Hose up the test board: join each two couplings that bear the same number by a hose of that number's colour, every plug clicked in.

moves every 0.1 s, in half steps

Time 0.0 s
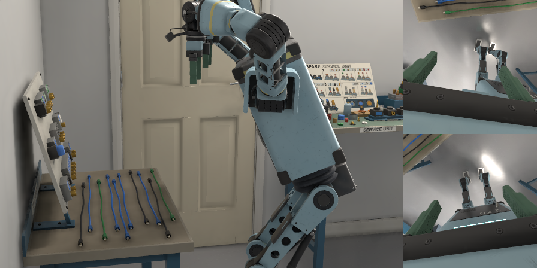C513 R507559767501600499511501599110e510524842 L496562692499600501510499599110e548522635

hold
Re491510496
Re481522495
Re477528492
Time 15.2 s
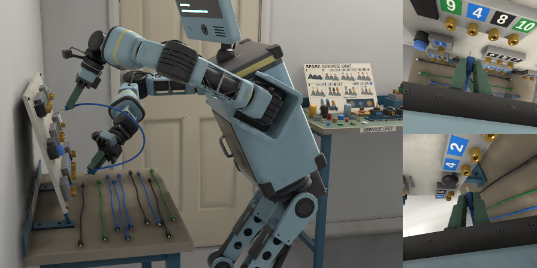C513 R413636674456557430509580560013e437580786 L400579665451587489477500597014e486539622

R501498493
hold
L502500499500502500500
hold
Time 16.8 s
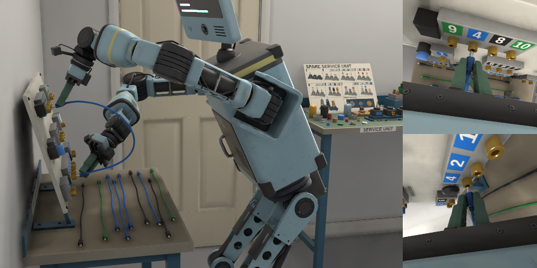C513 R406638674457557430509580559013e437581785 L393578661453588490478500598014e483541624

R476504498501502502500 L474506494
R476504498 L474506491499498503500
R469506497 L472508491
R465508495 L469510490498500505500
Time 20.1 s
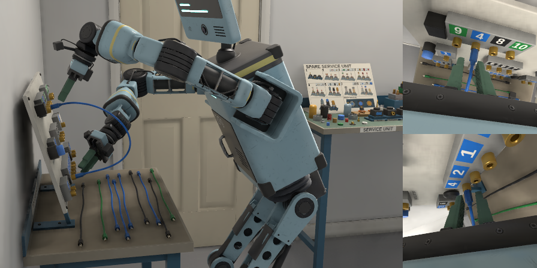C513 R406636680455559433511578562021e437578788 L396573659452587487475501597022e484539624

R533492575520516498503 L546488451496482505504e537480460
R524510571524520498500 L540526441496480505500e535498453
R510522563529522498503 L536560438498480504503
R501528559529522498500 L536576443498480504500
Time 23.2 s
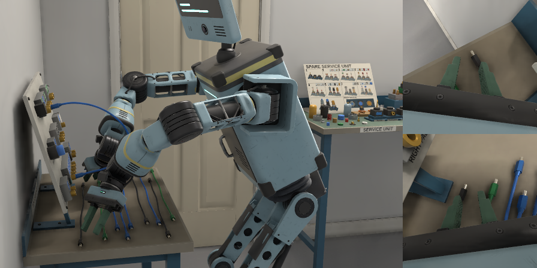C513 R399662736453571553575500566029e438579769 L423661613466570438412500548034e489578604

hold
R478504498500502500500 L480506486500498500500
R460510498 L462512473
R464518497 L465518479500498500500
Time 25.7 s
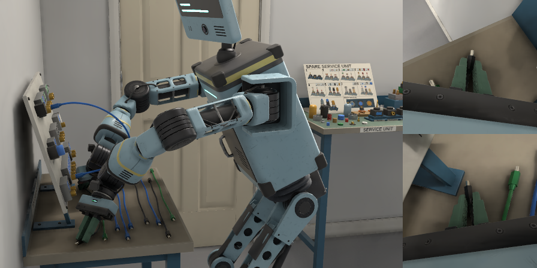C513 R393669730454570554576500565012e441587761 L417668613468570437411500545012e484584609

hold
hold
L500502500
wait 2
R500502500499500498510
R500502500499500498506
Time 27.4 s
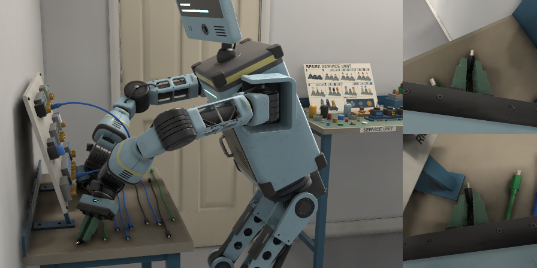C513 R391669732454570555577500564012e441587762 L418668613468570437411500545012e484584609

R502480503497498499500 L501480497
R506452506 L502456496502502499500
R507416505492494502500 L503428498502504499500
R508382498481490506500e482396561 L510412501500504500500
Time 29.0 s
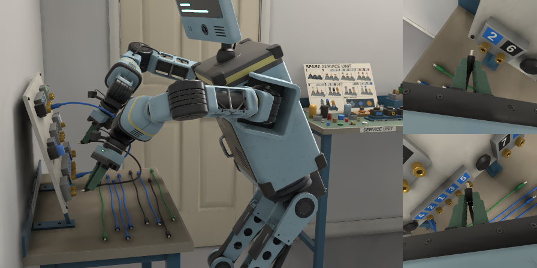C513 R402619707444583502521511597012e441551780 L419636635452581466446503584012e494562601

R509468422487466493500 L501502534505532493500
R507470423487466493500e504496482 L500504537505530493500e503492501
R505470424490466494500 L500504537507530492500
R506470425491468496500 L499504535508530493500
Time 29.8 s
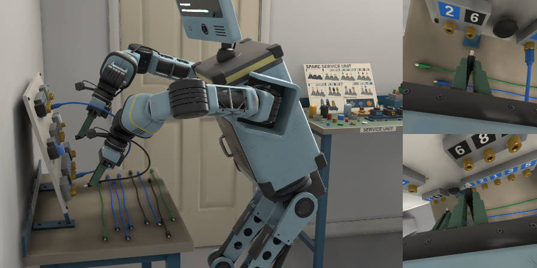C513 R404608680455585472485523596012e441552771 L419637648451587489478500597012e494561601

hold
hold
R490498510 L493496488498500501500
R479494519500498500500 L488492479
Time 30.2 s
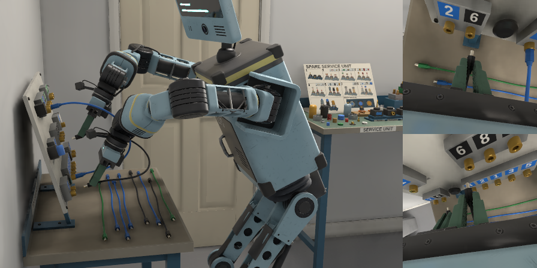C513 R404607681454585472485524596012e441552772 L418637648451587489478500597012e494561601

R477498513 L483494482
R480504502 L482500492
R479506496 L482506496
R479506496 L481506495
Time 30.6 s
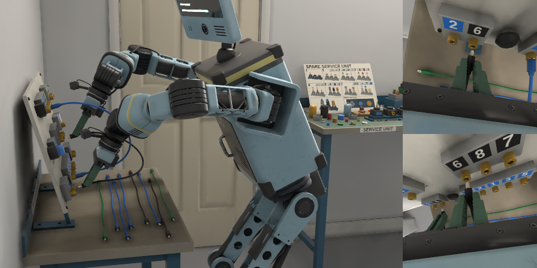C513 R399608682455585472484524596012e441553773 L415637645451587488478500597012e494562601

R479504496 L478504494
R477504497 L476502495499500503500
R478504498501502502500 L475500493
R480506497 L473502492500498504500
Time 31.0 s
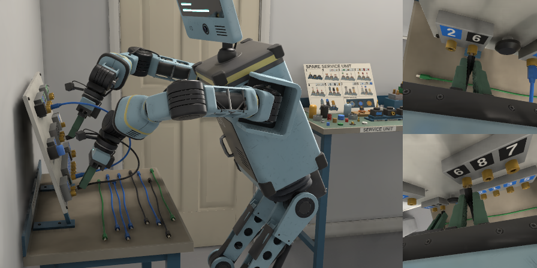C513 R396608681455585472484523596012e441555771 L412638644452587489478500598012e492563602

L473504492
R487504498 L470504492
R490504499498500501500 L470506492
R493504499 L473506492498500508500
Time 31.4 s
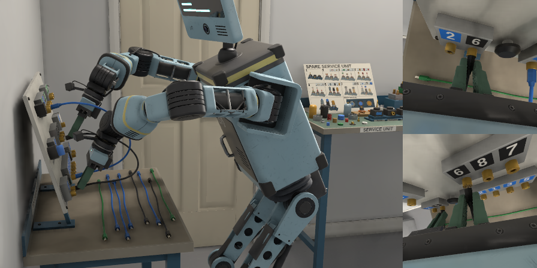C513 R396608681455585472484523596012e441555771 L411638644452587489477500597012e491563603

L473508492
L472508491
L472510491
L474510491
R495504498 L481506495500500504500
R497502499 L489502497499500503500
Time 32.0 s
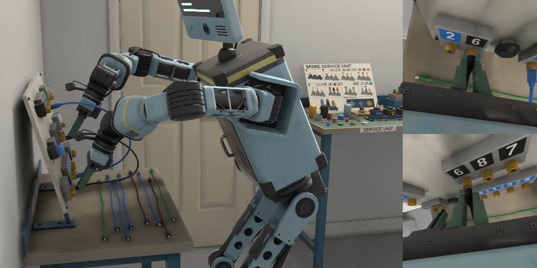C513 R396608681455584472484524596012e441555771 L411638644451587488477500597012e491563603

R500500500 L495500498e503492498
R501500502 L497498499501500502500
L497498499
hold
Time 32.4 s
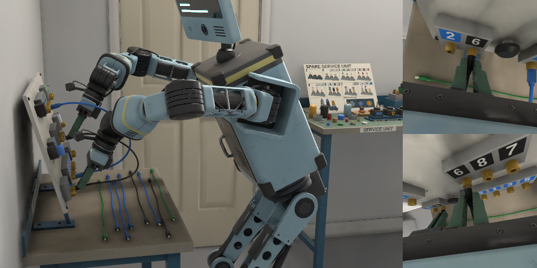C513 R396608681455584471484524596012e441555772 L411638644451587489477500597012e491562603

hold
R501500502502500499510 L497498499498500501510
R501500502502500499507 L499498498498500501507
hold
hold
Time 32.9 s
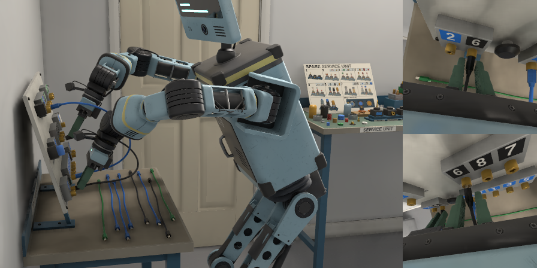C513 R396608682455585472484523596019e441555772 L410638644451586488477501597019e491562603

R499500498 L494508501
R494504497 L482522501
R492506498500502500481 L482524501502502499481
R495504498 L490514499
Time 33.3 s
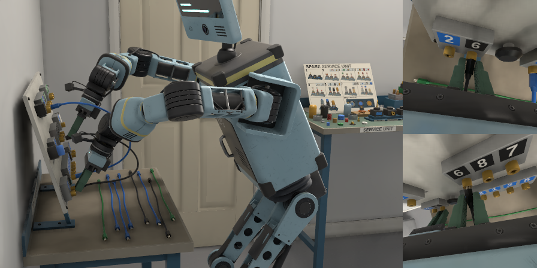C513 R396609681455585472484523596012e441555771 L409640644451586488477500597017e490564604

hold
L491514500
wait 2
R497502499 L496506500500502500510
R500500500 L501496502500502500504
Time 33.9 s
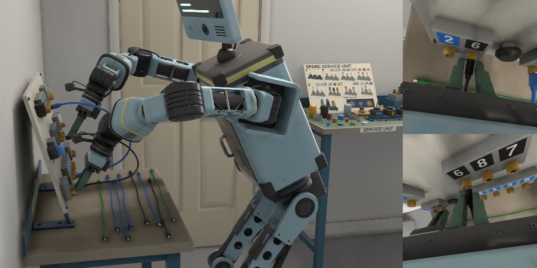C513 R396609681454585472485523596012e441555771 L409640644451586488477500597026e490564604

L505488502
L509482500
R494500501 L506490499
R488502500500502500500
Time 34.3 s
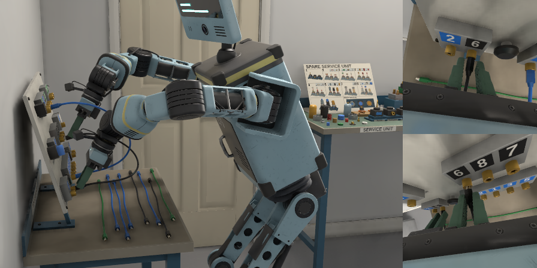C513 R396609681455585472485523596012e441555771 L410637644451586489478500598021e491562603

R481504499
R477506499500502504500
R471508498
R467510498
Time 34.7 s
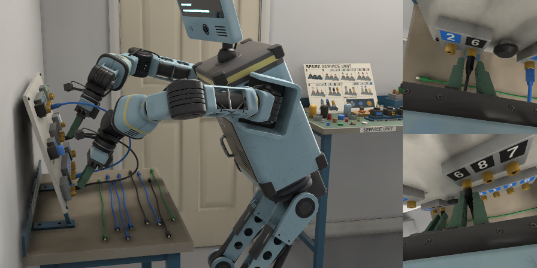C513 R395609681455585473485523596012e441556770 L411637644451586489478500598021e492562603

R467512498
R469514499498502505500
R467514498
R467516498
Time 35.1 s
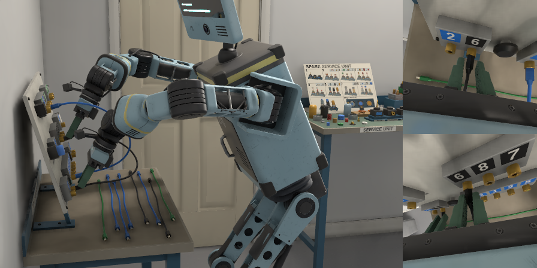C513 R394609681455585472485523596012e441556769 L411637644450586489478500598021e492562603

R467518498
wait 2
R469518499
R478512498
R488506500501502502500
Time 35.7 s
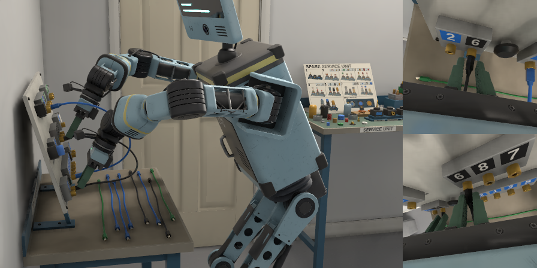C513 R394609681455585472485523596012e441556770 L410637644451586489478500598021e492562603

R496502500 L495502498
R498500501500502500500
hold
R498500501
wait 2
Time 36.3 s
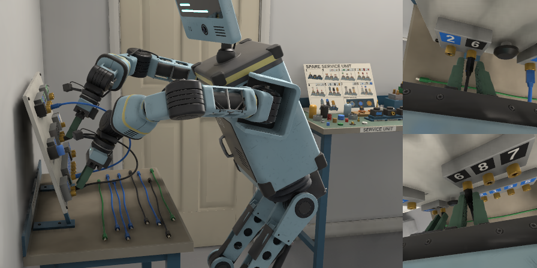C513 R394609681455585472485523596012e441556770 L410637644451586489478500598021e492562602

R500500500500500500510
R500500500500500500509
hold
hold
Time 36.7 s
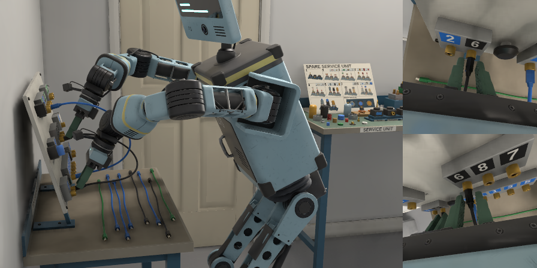C513 R394609681455585472485523596021e441556770 L410637644451586489478500598021e492562603

R510492506 L511492503500498500500
R524478514501502502500 L531478506500496500500
R537468532503510501500 L558468509498490501500
R545466551504518500500e511454535 L587470511498482501500e528472480
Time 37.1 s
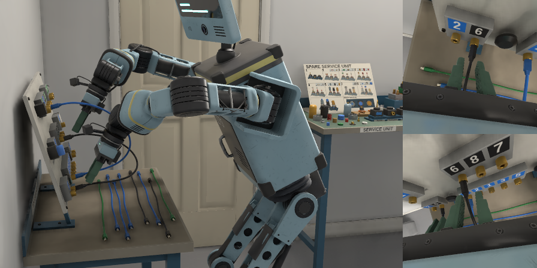C513 R400604686454585476490522597021e441552774 L419632645451586485472501596021e495560600

R541476564505526502500 L600480510497474502500
R529492571508532502500 L602496506494466501500
R520510576510536501500 L598512507494462501500
R517524578510536501500 L591522511494462501500
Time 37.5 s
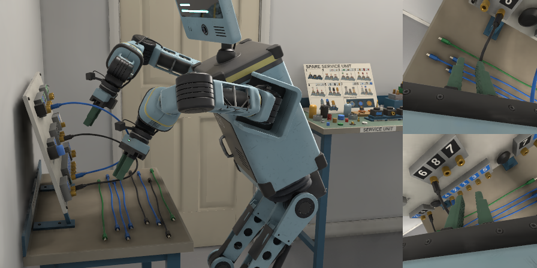C513 R406603702448585493513516598021e443544781 L441632647455584470449503586021e498557598

R518540580511536503500 L586532518494462501500e462510531
R519554581509538504500 L579538522493460504500
R519564581508538502500 L568544523493462504500
R514570577510536501500 L556548526495462503500
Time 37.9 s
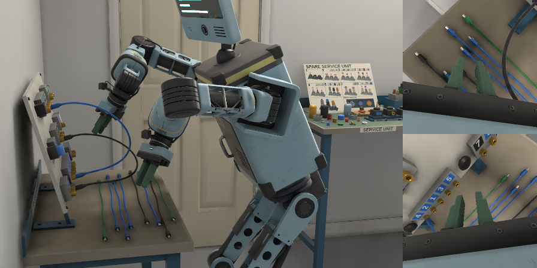C513 R410615719447584513540511591021e443546786 L457640652463581455427505568021e488562606

R513574571510536501500 L543550524494462501500
R514576566510536501500e491526496 L532552523494460501500
R514576561510536501500 L519554521495460503500
R512576558509534504500 L511554519495462503500
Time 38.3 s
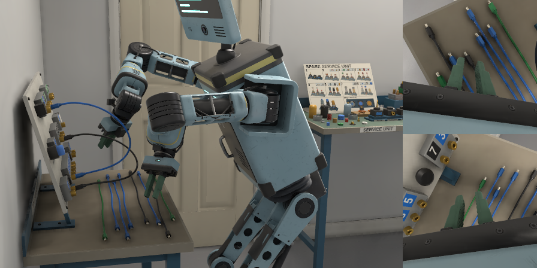C513 R413632734452581533563505578021e440552786 L463652657477578442410505544021e478574618

R510576554509534504500 L503552514495464503500e473540550
R509576552508534502500 L494548510494462506500e475518549
R509574552508536502500 L484540500494462506500e484518537
R509572552510536501500 L475532489495462503500
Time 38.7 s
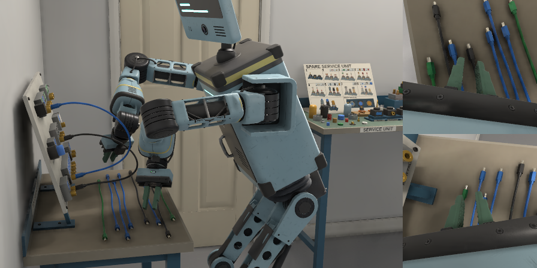C513 R415648746462578550581502559021e438563784 L461661658492574434401504516021e473580628

R506568552510534501500 L463522475495464503500
R502562552508534502500 L448510461495464503500
R493548548508536502500 L432498449496466505500
R484532541508536502500 L421492441496468505500
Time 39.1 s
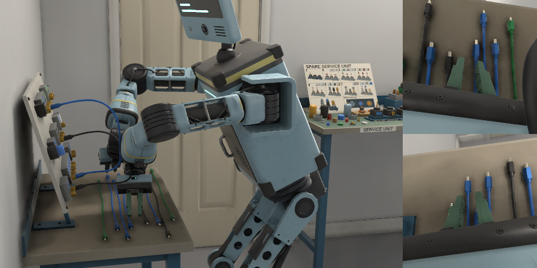C513 R415660757476573564594500535021e437573784 L449663649509572431401501489021e473583628

R481518531507528501500 L426488443498474504500
R482508522505520502500 L444488458497484502500
R488502511503512501500 L466492476498492501500
R495500503 L486496492
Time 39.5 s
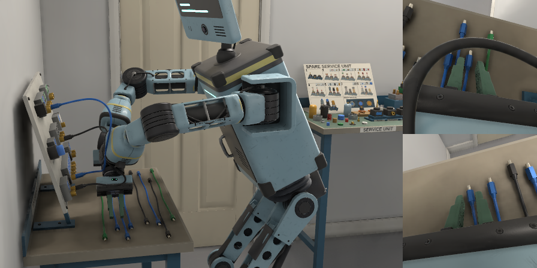C513 R411662761485571569598500522021e437577783 L438661641516571431403500477021e473583628

hold
L500500500
hold
hold
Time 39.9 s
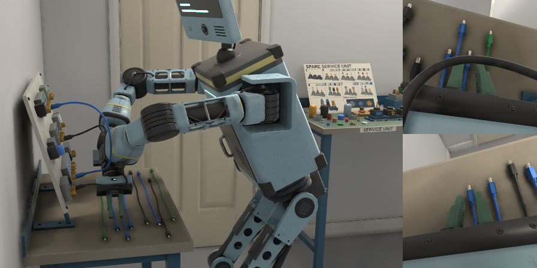C513 R411662761485571569598500522021e437577783 L438661641516571431402500478021e473583628

hold
hold
R496514514 L504516486500498500496
R493528525 L506530474
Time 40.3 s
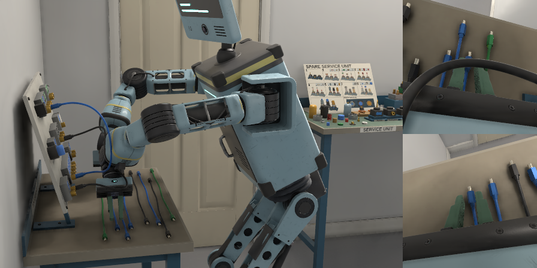C513 R411664763484571569597500522021e437578784 L439663639516571431403500477017e473583627

R496532518 L504532479500498500500
R499524507 L503524494
R501516502 L502516499
R500508500 L500510500
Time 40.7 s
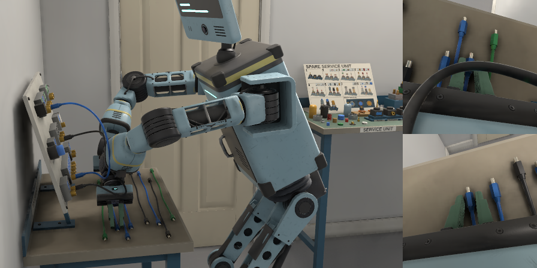C513 R411669764485571569597500522021e437581784 L439668637516571431403500477017e474586627

R499504498
hold
hold
R500502500500500500479 L500502500500500500483
hold
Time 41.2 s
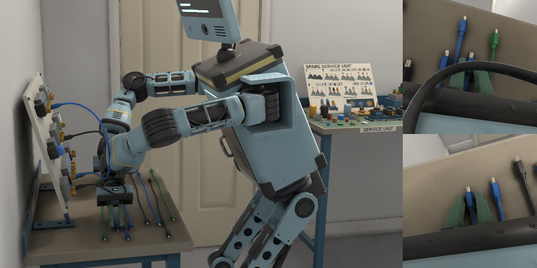C513 R411669764485571569597500522016e437581784 L439668637516571431403500477016e474587627

hold
hold
R496498500 L498500501
R490478503498498501500 L499486510
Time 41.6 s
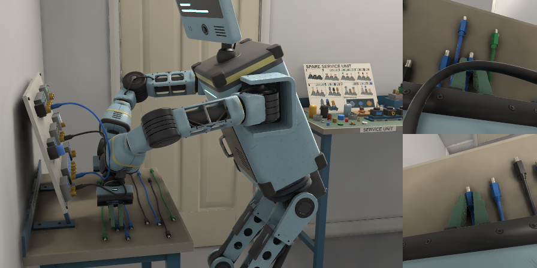C513 R410668764484571569597500523014e437581784 L439668638516571431403500477014e474587627

R482452508498496501500 L500472521
R480424518499490498500 L516466537
R481408527500482496500 L538472552
R486404533498476497500 L556482562502502499500
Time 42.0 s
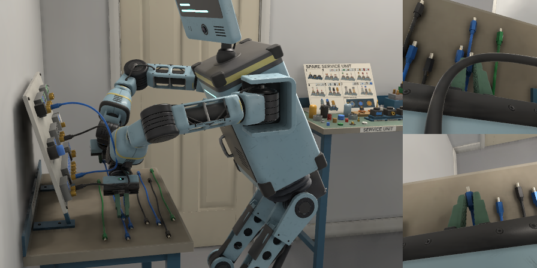C513 R406651769478572566595499533014e437570792 L445661647516571431403500477014e473584628

R493412532497470495500 L564492569502508499500e489486522
R494426522497466495500 L556494570503518501500e483474535
R495440512497466495500e520446544 L537490569505528502500e485474534
R495456503497466495500 L520490564508534502500
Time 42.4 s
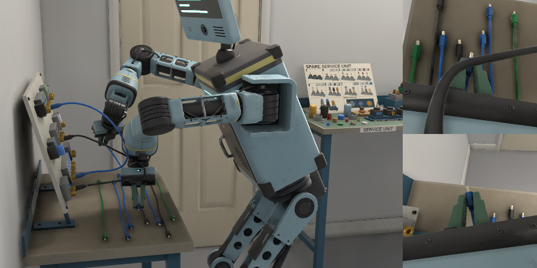C513 R404636773465575557583496555014e442557804 L453659661507574433400503493012e470580634

R494464494497468495500 L514488561508536507500
R498472492497470495500 L509488561508536509500
R500472491498470497500e512496533 L506484563507538512500
R501474490496468498500e513502539 L500482564506538515500
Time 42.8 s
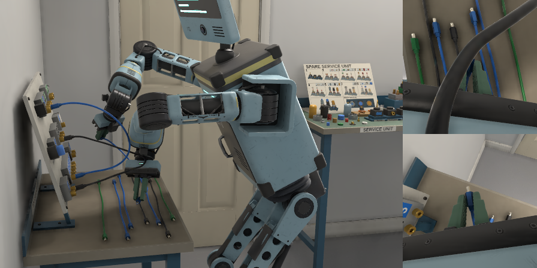C513 R403630770456577546567494574014e445552811 L452657672490580441402502520012e469576637

R500474488495468496500e513502536 L493480564503538517500
R496476484497466495500e515490531 L480482557503538514500
R496478481497466495500 L471480558503538514500
R496478481497466495500 L458480556506538510500
